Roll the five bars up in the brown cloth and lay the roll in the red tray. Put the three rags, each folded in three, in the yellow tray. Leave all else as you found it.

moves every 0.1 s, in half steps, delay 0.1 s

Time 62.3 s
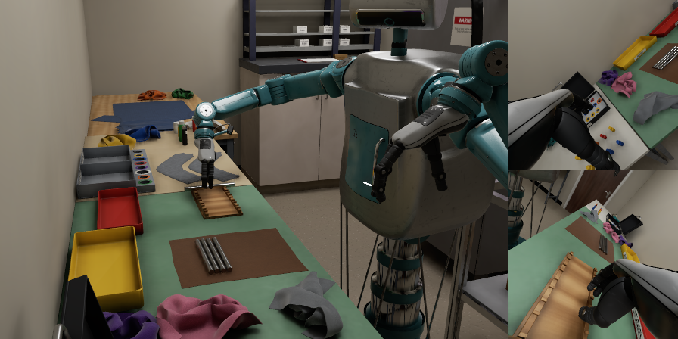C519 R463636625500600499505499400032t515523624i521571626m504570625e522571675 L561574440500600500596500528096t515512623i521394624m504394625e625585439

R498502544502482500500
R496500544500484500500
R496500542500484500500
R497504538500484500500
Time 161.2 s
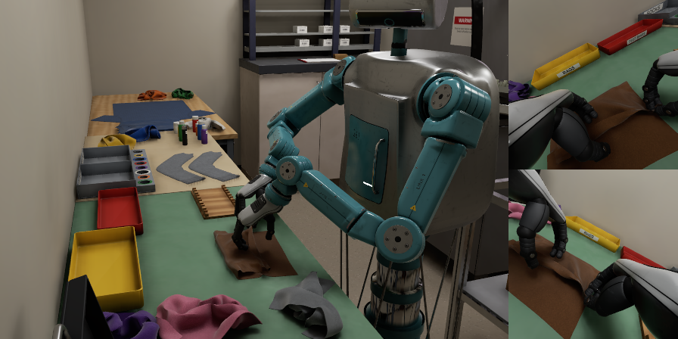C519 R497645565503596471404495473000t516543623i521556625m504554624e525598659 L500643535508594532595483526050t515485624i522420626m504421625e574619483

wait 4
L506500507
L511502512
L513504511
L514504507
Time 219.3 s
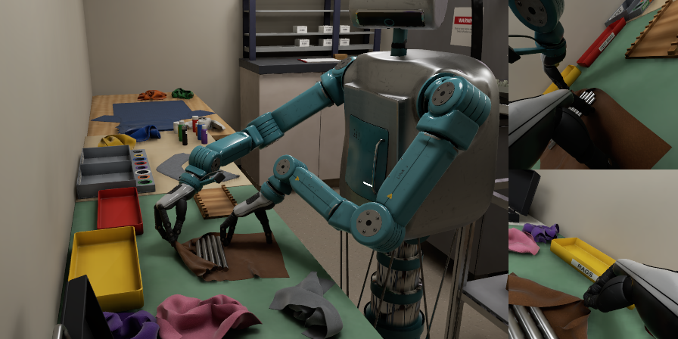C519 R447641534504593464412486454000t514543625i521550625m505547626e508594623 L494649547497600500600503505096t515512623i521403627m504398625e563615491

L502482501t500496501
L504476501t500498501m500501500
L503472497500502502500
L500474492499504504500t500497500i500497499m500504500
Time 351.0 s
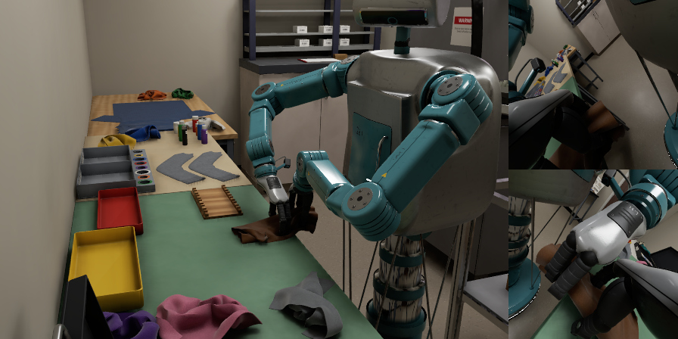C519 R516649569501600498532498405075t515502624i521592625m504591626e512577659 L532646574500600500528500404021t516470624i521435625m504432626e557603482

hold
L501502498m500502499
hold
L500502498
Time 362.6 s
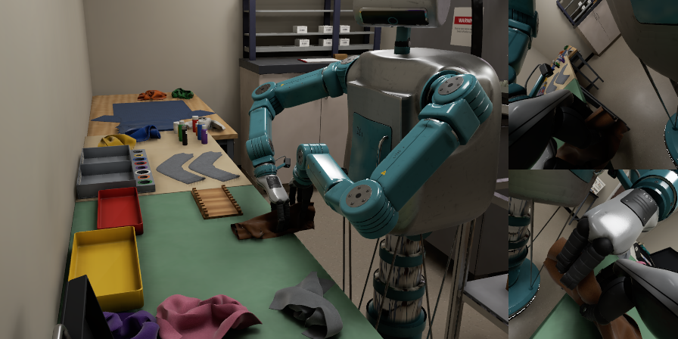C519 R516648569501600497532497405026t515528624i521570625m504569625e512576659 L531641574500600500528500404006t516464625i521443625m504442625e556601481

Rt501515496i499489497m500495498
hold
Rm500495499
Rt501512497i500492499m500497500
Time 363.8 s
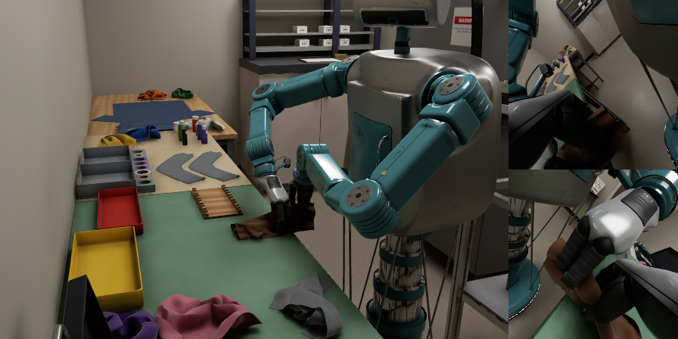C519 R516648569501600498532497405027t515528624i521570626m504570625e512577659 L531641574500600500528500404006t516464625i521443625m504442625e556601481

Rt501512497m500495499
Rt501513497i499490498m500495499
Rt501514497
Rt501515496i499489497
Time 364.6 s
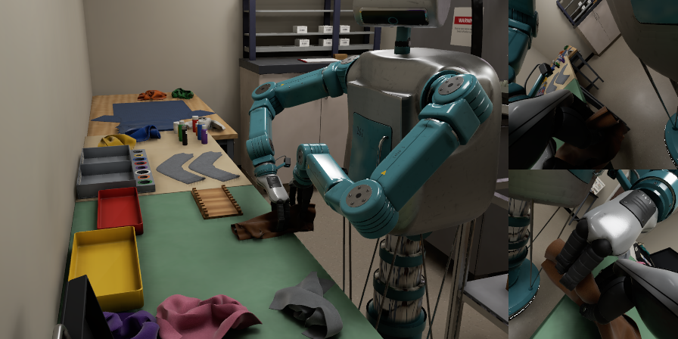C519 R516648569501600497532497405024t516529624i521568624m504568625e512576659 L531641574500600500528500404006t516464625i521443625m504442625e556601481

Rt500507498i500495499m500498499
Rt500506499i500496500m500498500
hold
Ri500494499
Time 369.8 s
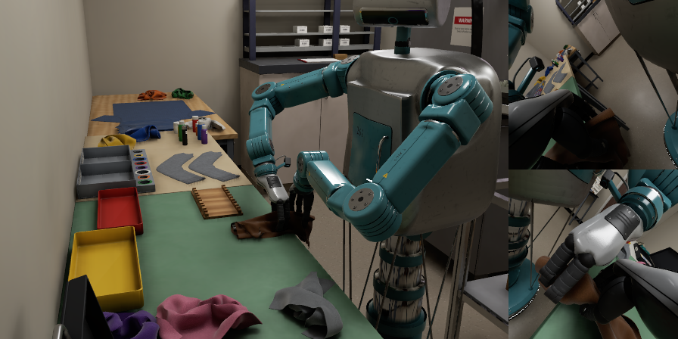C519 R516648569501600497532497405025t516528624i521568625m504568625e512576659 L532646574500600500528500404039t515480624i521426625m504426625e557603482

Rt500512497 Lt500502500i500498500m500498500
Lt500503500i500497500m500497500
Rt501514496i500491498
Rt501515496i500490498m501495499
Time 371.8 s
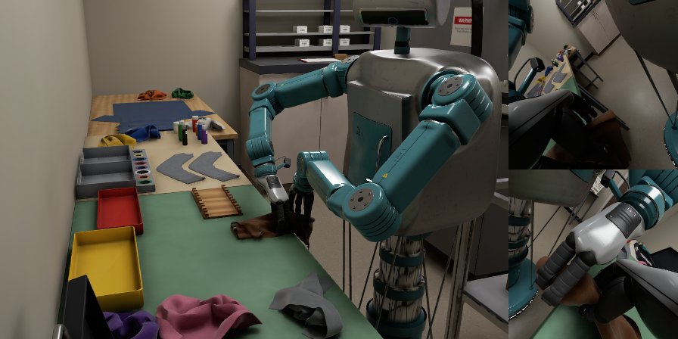C519 R516648569501600498532498405027t516527625i522569626m505569625e512576659 L532646574500600500528500404055t515488624i521418625m504418625e557603482

Rt500512497i499492498
Rt500513497i500491498m500495499
Rt500514497
Rt501515496i500490497
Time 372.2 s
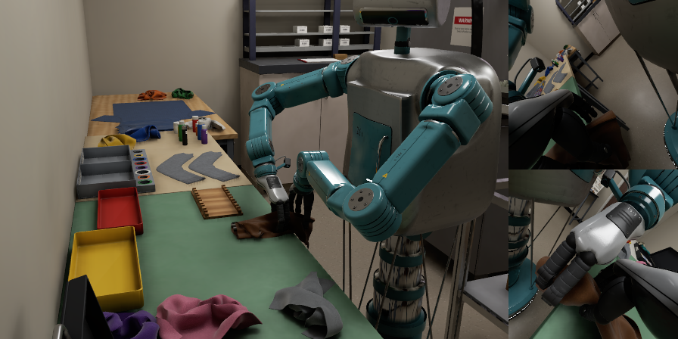C519 R516648569501600498532498405027t516527624i521569626m504569625e512577659 L532646574500600500528500404055t515488624i521418625m504418625e557603482

Rt501516496i499489497m500494498
Rt501517495
hold
Ri500489497
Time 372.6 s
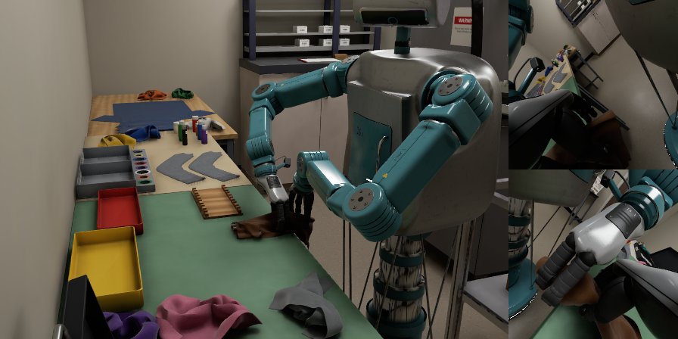C519 R516648569501600498532497405026t516527624i521568625m504569625e512576659 L532646574500600500528500404055t515488624i521418625m504418625e557603482

hold
hold
hold
hold
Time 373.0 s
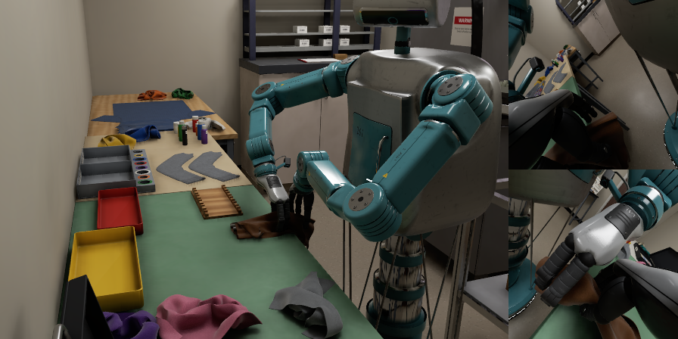C519 R516648569501600498532497405025t516528624i521568625m504568625e512576659 L532646574500600500528500404055t515488624i521418625m504418625e557603482

hold
Rt500512497i500492498m500496499
Rt500510498i500493499
Rt500508499i500494500m500497500
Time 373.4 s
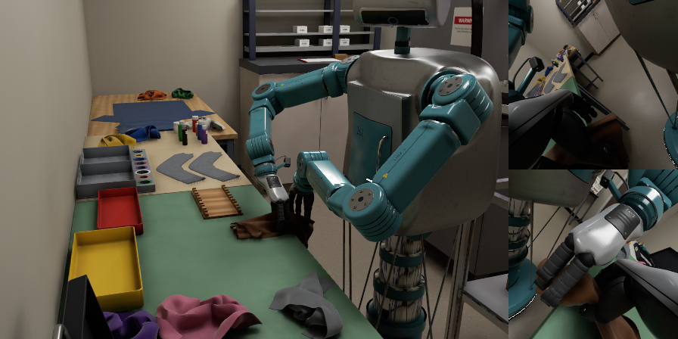C519 R516648569501600498532497405025t516528624i521568625m504568625e512576659 L532646574500600500528500404055t515488624i521418625m504418625e557603482

Rt500507499i500495500
hold
Rt500510498i499493498
Rt500511497
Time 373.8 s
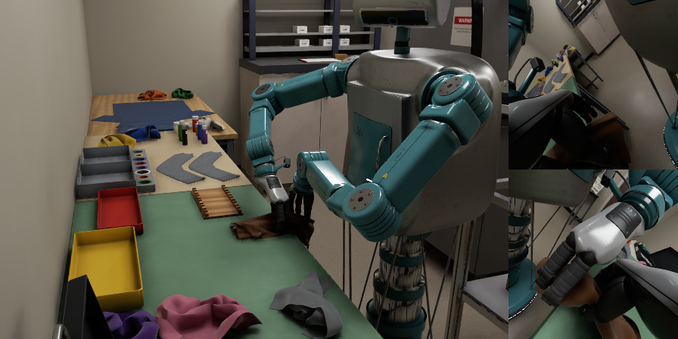C519 R516648569501600498532498405027t516527625i522569626m504569625e512577659 L532646574500600500528500404055t515488624i521418625m504418625e557603482

Rt500512497i499492498m500496499
Rt500513497i500491498m500495499
Rt500514497
Rt501515496i500490498
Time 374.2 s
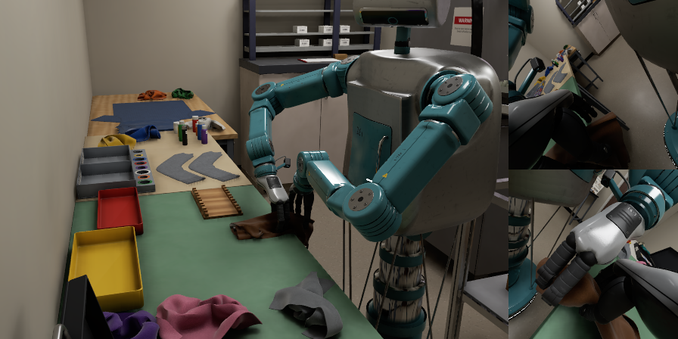C519 R516648569501600498532498405027t516527625i521569625m504569625e512577659 L532646574500600500528500404055t515488624i521418625m504418625e557603482

Rt501516495i499489497m500494498
Rt501517495
Ri499488497
hold
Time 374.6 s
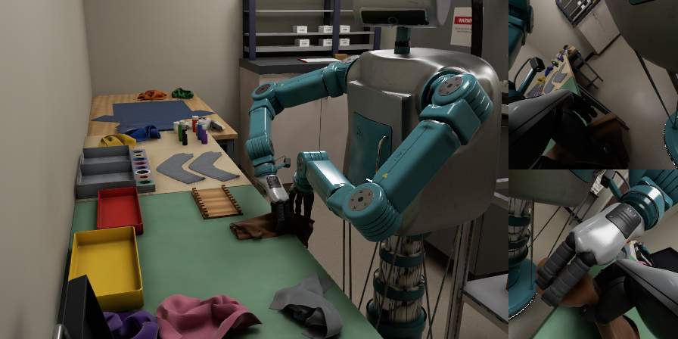C519 R516648569501600498532497405026t516527624i521568625m504568625e512576659 L532646574500600500528500404055t515488624i521418625m504418625e557603482

hold
hold
hold
Ri500490498
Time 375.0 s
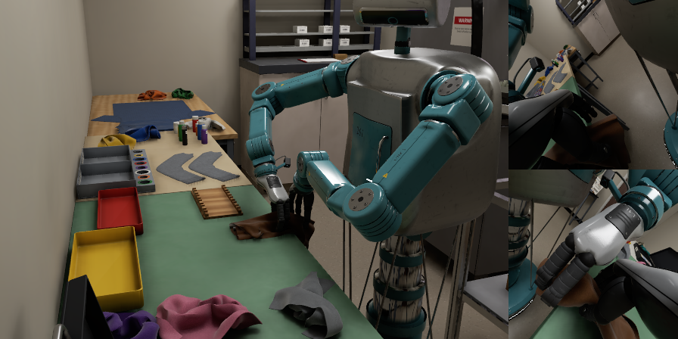C519 R516648569501600497532497405026t516527624i521568625m504568625e512576659 L532646574500600500528500404055t515488624i521418625m504418625e557603482

hold
hold
hold
Ri500489497
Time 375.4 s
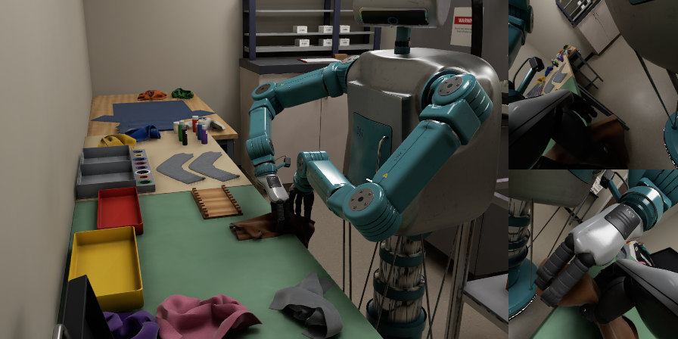C519 R516648569501600498532497405025t516528624i521568625m504568625e512576659 L532646574500600500528500404055t515488624i521418625m504418625e557603482

Rt501515496i500490497
Rt500514497i500491498m500496499
Rt500512497
Rt500511498i500493499
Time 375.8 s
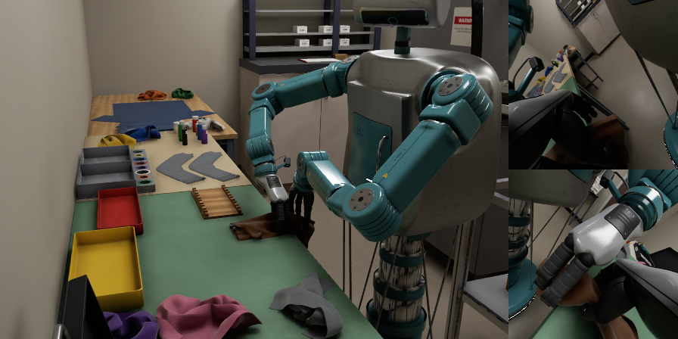C519 R516648569501600498532497405025t516528624i521568625m504568625e512576659 L532646574500600500528500404055t515488624i521418625m504418625e557603482

Rt500510498m500497500
Rt500509498i499494499
hold
Rt500511497i499493498
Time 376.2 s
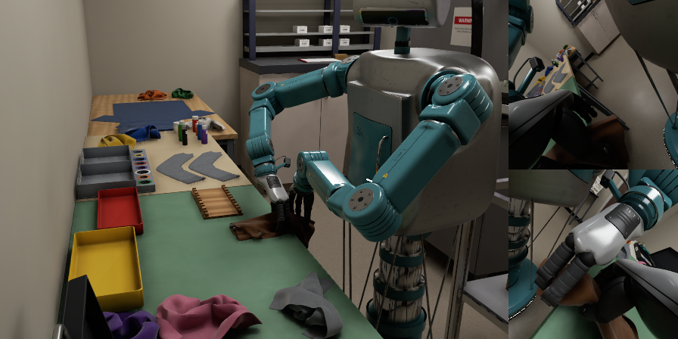C519 R516648569501600498532497405026t516527624i521569626m504569625e512576659 L532646574500600500528500404055t515488624i521418625m504418625e557603482

Rt500512497i500492498
Rt500513497i500491498m501495499
Rt500514497i500490498
Rt501515496m500494498
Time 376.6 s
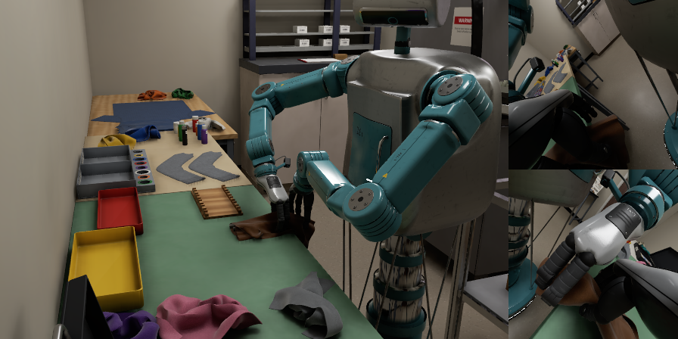C519 R516648569501600498532497405026t516527624i521569625m504569626e512576659 L532646574500600500528500404055t515488624i521418625m504418625e557603482

Rt501516496i500489498m500494498
Rt501517495i499489497
hold
hold
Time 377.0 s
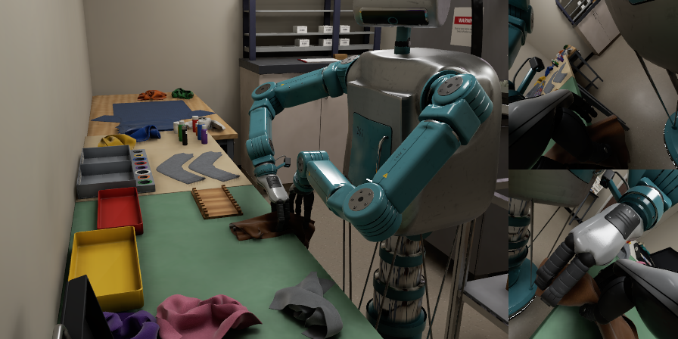C519 R516648569501600498532497405025t516528624i521568625m504568625e512576659 L532646574500600500528500404055t515488624i521418625m504418625e557603482

hold
Rt501514496i500490498m500495499
Rt501516496
Ri500489498
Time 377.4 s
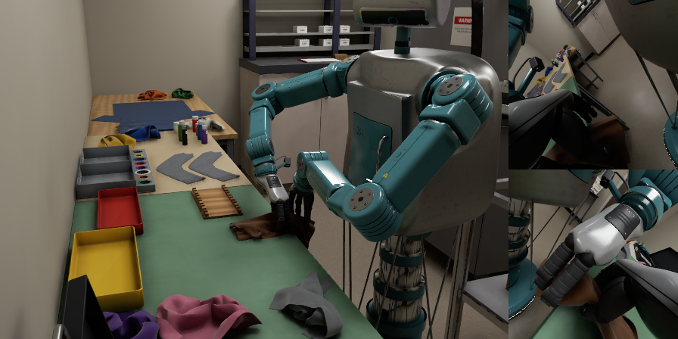C519 R516648569501600498532497405026t516528624i521568625m504568625e512576659 L532646574500600500528500404055t515488624i521418625m504418625e557603482

Rt501517495m500494498
hold
hold
Rt500516496i500490497
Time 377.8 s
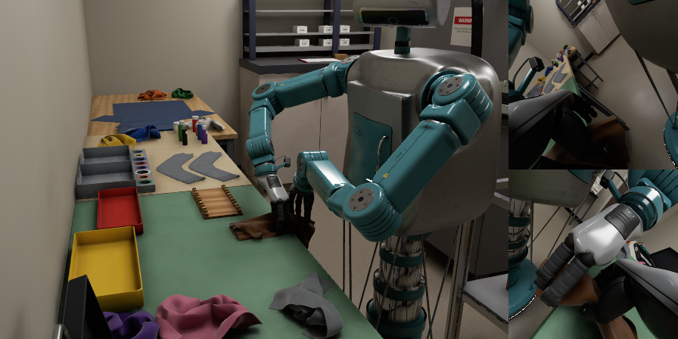C519 R516648569501600497532497405025t516528624i521568626m504568625e512576659 L532646574500600500528500404055t515488624i521418625m504418625e557603482

Rt500512497i500491498m500496499
Rt500509498i500494498m500497499
Rt500507499i500495499m500497500
Rm500498500
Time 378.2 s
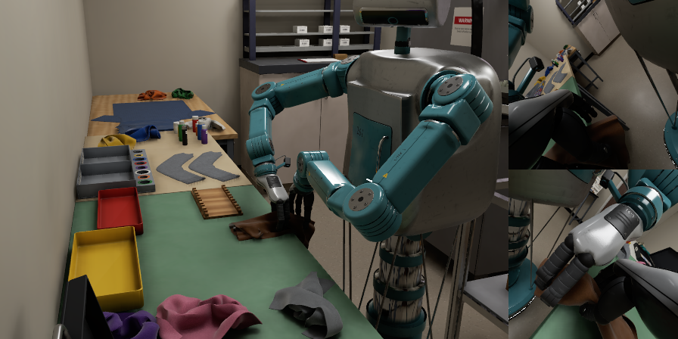C519 R516648569501600498532497405025t516528624i521568625m504568625e512576659 L532646574500600500528500404055t515488624i521418625m504418625e557603482

hold
Rt500510498i500493499m501496499
Rt500511498
Rt500513497i499492498
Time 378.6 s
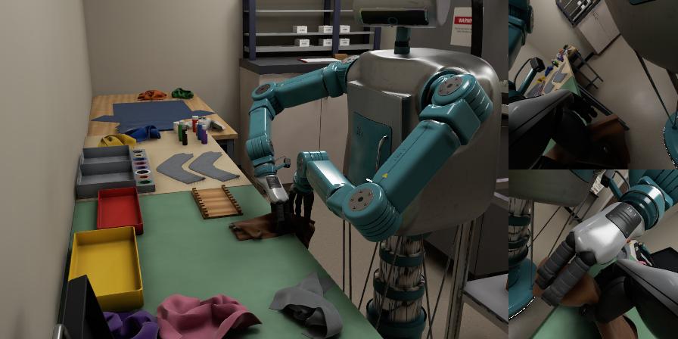C519 R516648569501600498532498405027t516527625i521569626m504569625e512576659 L532646574500600500528500404055t515488624i521418625m504418625e557603482

Ri499491498m500495499
Rt501515496
Rt501516496i500490498
Rt501517495i500489497m500494498
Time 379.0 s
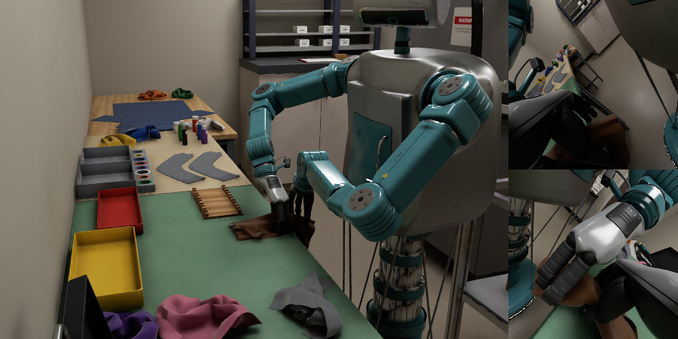C519 R516648569501600498532498405027t515527625i521569626m504569625e512576659 L532646574500600500528500404055t515488624i521418625m504418625e557603482

Rt501518495
hold
hold
hold
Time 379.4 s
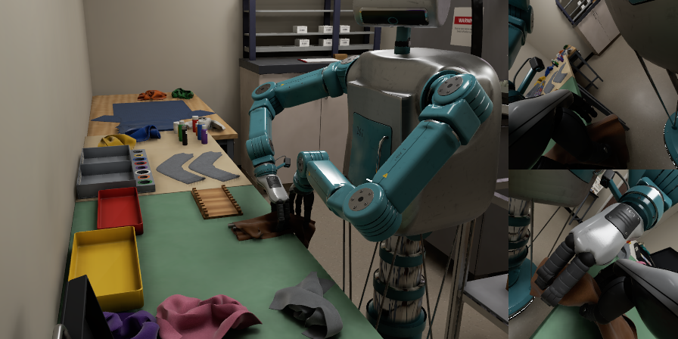C519 R516648569501600498532498405026t515527624i521568625m504568625e512576659 L532646574500600500528500404055t515488624i521418625m504418625e557603482

hold
hold
Rt501516496
Rt501517496
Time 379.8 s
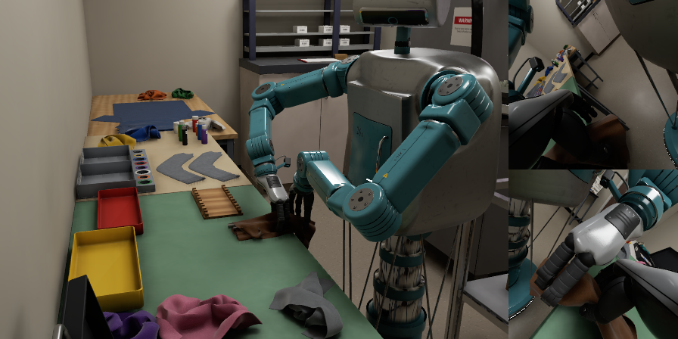C519 R516648569501600498532497405026t516527624i521568625m504568625e512576659 L532646574500600500528500404055t515488624i521418625m504418625e557603482

hold
Rt501517495
hold
Rt501516495
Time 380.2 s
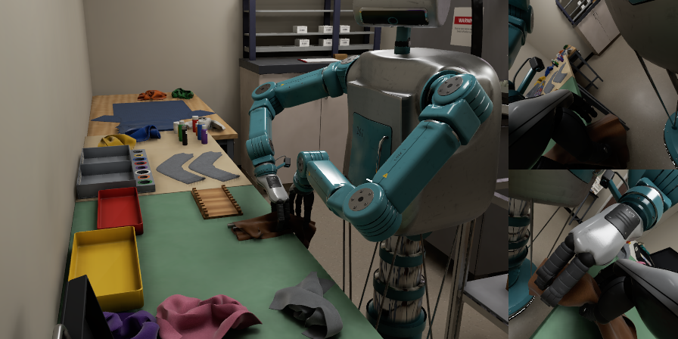C519 R516648569501600497532497405026t516527625i521568625m504568625e512576659 L532646574500600500528500404055t515488624i521418625m504418625e557603482

Rt501514496i499492498m500496499
Rt500512497
Rt500511498i499493499
Rt500512497
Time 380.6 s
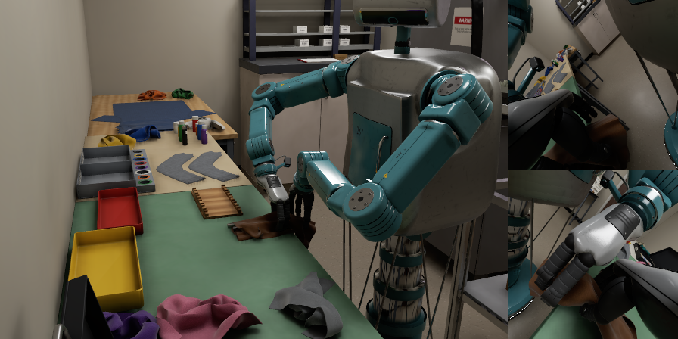C519 R516648569501600498532497405026t516527624i521568625m504568625e512576659 L532646574500600500528500404055t515488624i521418625m504418625e557603482

Rt501513497i500492498
Rt501514496i500491498
Rt501515496i500490498m500495499
Rt501516496
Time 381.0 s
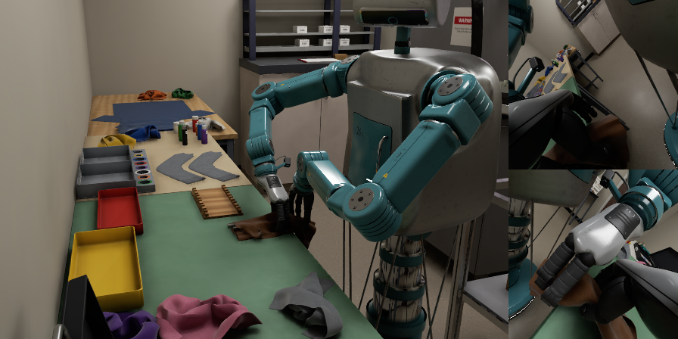C519 R516648569501600498532498405026t516528624i521568625m504568625e512576659 L532646574500600500528500404055t515488624i521418625m504418625e557603482

Ri500489498
Ri500490497
Rt500514497i500490498
Rt500513497i499491498
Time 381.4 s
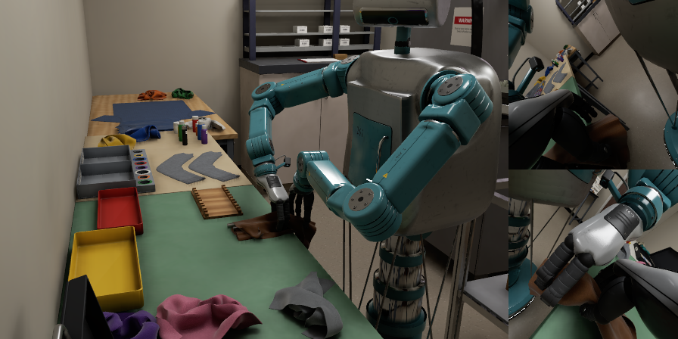C519 R516648569501600498532498405025t516528624i521568625m504568625e512576659 L532646574500600500528500404055t515488624i521418625m504418625e557603482

Rt500512497
Rt500514497
Rt500515496i500490498
Rt501516496
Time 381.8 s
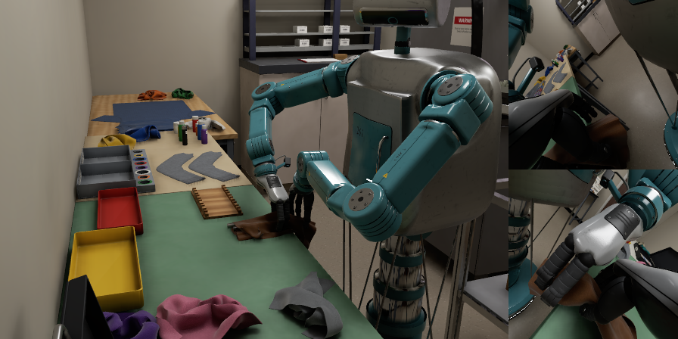C519 R516648569501600498532498405026t516528624i521568625m504568625e512576659 L532646574500600500528500404055t515488624i521418625m504418625e557603482

hold
Rt501517495i500489497m501494498
hold
hold
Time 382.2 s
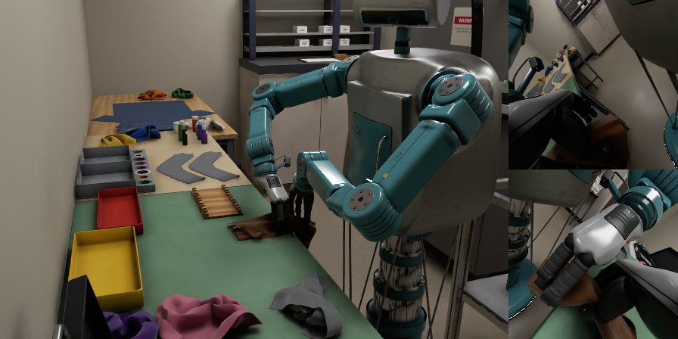C519 R516648569501600498532498405025t516528624i521568625m504568625e512576659 L532646574500600500528500404055t515488624i521418625m504418625e557603482

Rt500514497i499491498m500495499
Rt500511497i499492498m500496499
Rt500509498i499494499m500497500
Rt500509498i500494499
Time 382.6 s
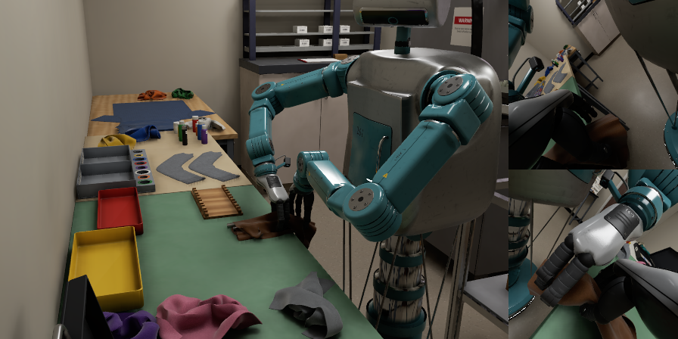C519 R516648569501600498532498405025t516528624i521568625m504568625e512576659 L532646574500600500528500404055t515488624i521418625m504418625e557603482

Rt500510498i500493499
Rt500511498m500496499
Rt500512497i500491498m500495498
hold
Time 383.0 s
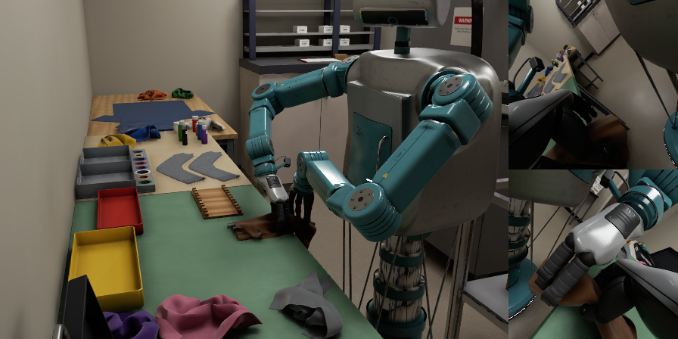C519 R516648569501600498532498405026t516527624i521569626m504569626e512576659 L532646574500600500528500404055t515488624i521418625m504418625e557603482

Rt500509498i500493498m500496499
Rt500501500i500498500m500499500
Rt499498500i500501500m500501500
R500508502t499495500i500503500m500503500
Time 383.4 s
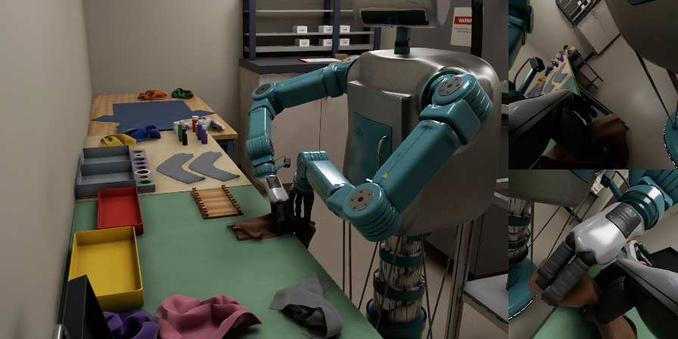C519 R516648569501600498532498405028t516526625i521569626m504569625e512576659 L532646574500600500528500404055t515488624i521418625m504418625e557603482

Rt500495500i500504500m500503500
Rt500495500m500503500
Rt500496500i500501500
R500504500t500494500i500502500m500504501
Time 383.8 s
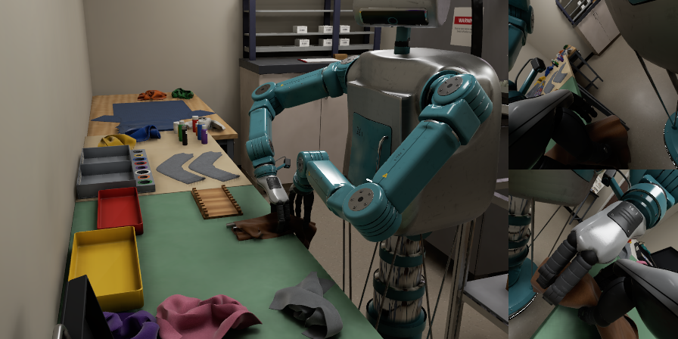C519 R516649569501600498532498405035t515522624i521572626m504572625e512577659 L532646574500600500528500404055t515488624i521418625m504418625e557603482

Rt499494500m500504501
R500504500t499494500m500504500
hold
Rt500494500i500503500m500505500
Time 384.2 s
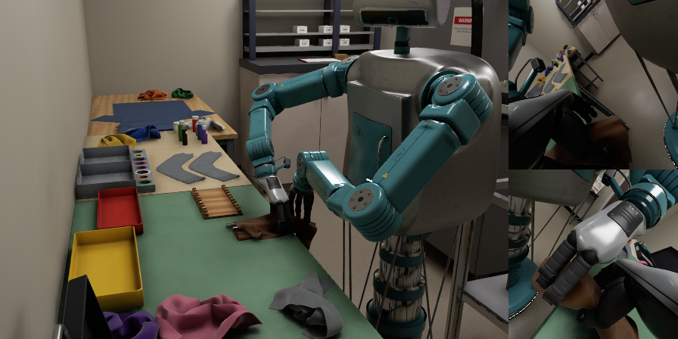C519 R516649569501600498532498405042t515518624i522574626m504575625e512577659 L532646574500600500528500404055t515488624i521418625m504418625e557603482

R500506500m500505500
Rt500493500i499506500m500506500
Rt500494500i499506499m500505500
Rt500492500i499507499
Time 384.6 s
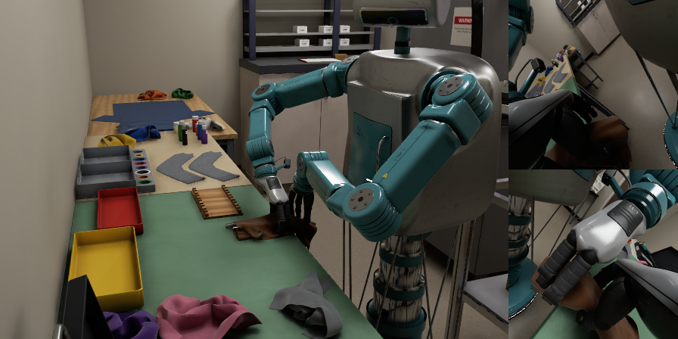C519 R516649569501600498532498405050t515514624i521578626m504581625e512577659 L532646574500600500528500404055t515488624i521418625m504418625e557603482

Rt500492500i500504500m500501500
R500506502t499490500i500504500m500502500
Ri501502500
hold
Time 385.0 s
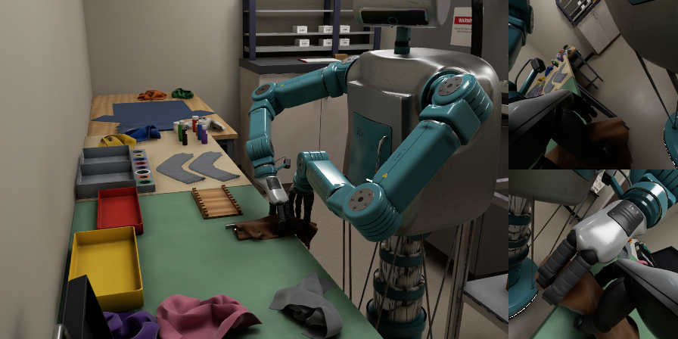C519 R516649569501600499532498405061t515508624i521584625m504584625e511577659 L532646574500600500528500404055t515488624i521418625m504418625e557603482

hold
hold
Rt500498501
Rt500499501m500501501
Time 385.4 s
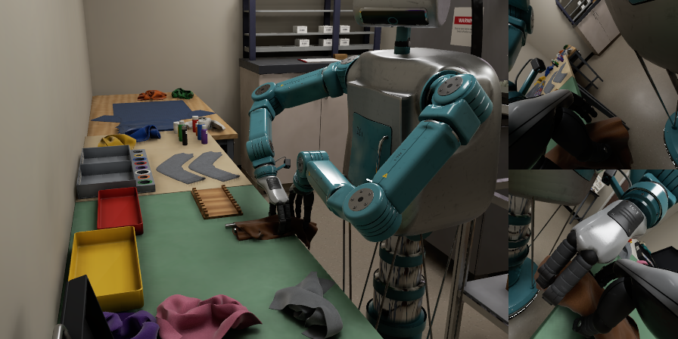C519 R516649569501600499532498405064t515506624i521585625m504584625e511577659 L532646574500600500528500404055t515488624i521418625m504418625e557603482

Rt500500501
Rt500502500i500498500m500499500
Rt500508500i500494501m500497500
Rt501514499i499491500m500495499
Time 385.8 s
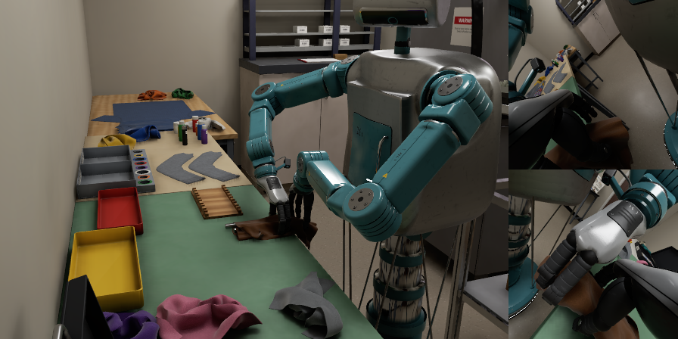C519 R516649569501600499532499405063t515506625i521584625m504584625e511577659 L532646574500600500528500404055t515488624i521418625m504418625e557603482

Rt501516499i499491500m500495499 L500496500t500501500i500499500
Rt501512500i500497500m500498500 L500492500
R502506500t500504500i500503500m500501500 L500486500m501499500
R502504500t500492500i500512500m500508500 L500482500
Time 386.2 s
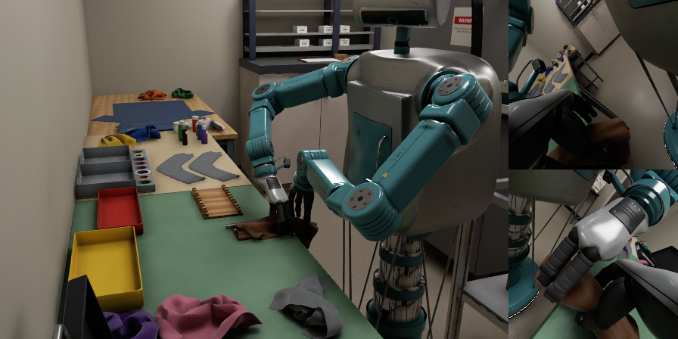C519 R515649570501600499532499405049t516514624i521576625m504580625e511577659 L532645574500600500528500404056t515489624i521418625m504418625e557602482

R500504502t500498500i500504500m500501500 L498480500t500501500i500499500m500498500
Rt500492500i500506500m500504500 L498480500m500499500
R499502504t499495500i500501500m500500501 L500480500t500501500i500498500m500499500
Rt499488500i500507500m500506501 L501480496t500501500
